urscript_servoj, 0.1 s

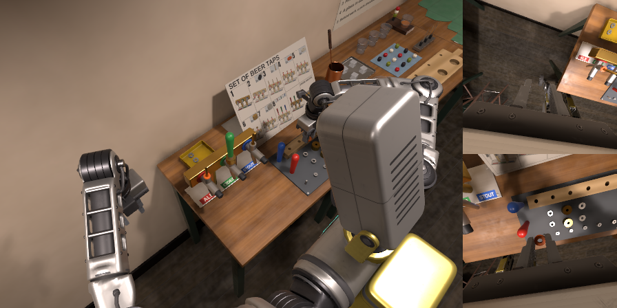R joints 96 71 -94 120 -88 90 -128, 371 -295 175, 0 0 -100, -6 -100 0, 22. L joints 128 51 -109 84 -68 103 -149, 460 314 353, 0 0 -100, 0 -100 0, 34. Torso joints 475. Base. Camera 60 348 1052, 42 -38 -82, -70 -72 -3
servoj([1.6674, 1.2403, -1.6353, 2.0891, -1.5330, 1.5780, -2.2291]) # right
rq_move(205) # right
servoj([2.2297, 0.8963, -1.9084, 1.4664, -1.1914, 1.8028, -2.5937]) # left
rq_move(177) # left
set_torso([0.475])
set_base([0.000, 0.000, 0.0000])

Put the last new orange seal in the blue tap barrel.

servoj([1.7295, 1.0845, -1.5938, 1.9929, -1.4570, 1.6447, -2.1652]) # right
rq_move(255) # right
servoj([2.2299, 0.8965, -1.9082, 1.4652, -1.1906, 1.8033, -2.5947]) # left
